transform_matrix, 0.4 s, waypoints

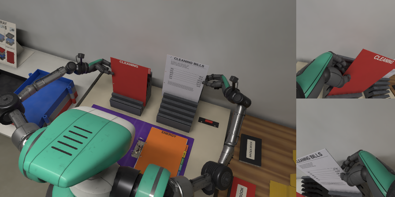R 681 -263 312, 11 90 -42, 99 -13 -2, 7, tips 15 36 124, 23 58 126, 6 58 125, -10 40 66, -21 39 59. L 626 227 248, 8 -90 -43, -99 -10 3, 7, tips 15 -36 124, 24 -58 125, 6 -58 125, -9 -40 65, -21 -39 60. Base. Camera -153 -252 1137, 59 20 -78, 35 -94 2
right matrix: 0.070 0.992 0.107 0.681 0.417 -0.126 0.900 -0.263 0.906 -0.018 -0.422 0.312; gripper: 0.007; thumb: 0.015 0.036 0.124; index: 0.023 0.058 0.126; middle: 0.006 0.058 0.125; ring: -0.010 0.040 0.066; little: -0.021 0.039 0.059
left matrix: 0.071 -0.994 0.081 0.626 -0.421 -0.103 -0.901 0.227 0.905 0.030 -0.425 0.248; gripper: 0.007; thumb: 0.015 -0.036 0.124; index: 0.024 -0.058 0.125; middle: 0.006 -0.058 0.125; ring: -0.009 -0.040 0.065; little: -0.021 -0.039 0.060
base: 0.000 0.000 0.000

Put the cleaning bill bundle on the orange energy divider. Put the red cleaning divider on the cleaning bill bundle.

right matrix: 0.070 0.992 0.106 0.681 0.417 -0.126 0.900 -0.255 0.906 -0.019 -0.422 0.312; thumb: 0.015 0.035 0.124; index: 0.023 0.059 0.126; ring: -0.010 0.040 0.065
left matrix: 0.070 -0.994 0.081 0.626 -0.420 -0.103 -0.901 0.226 0.905 0.029 -0.425 0.248; index: 0.024 -0.057 0.126; ring: -0.010 -0.040 0.065
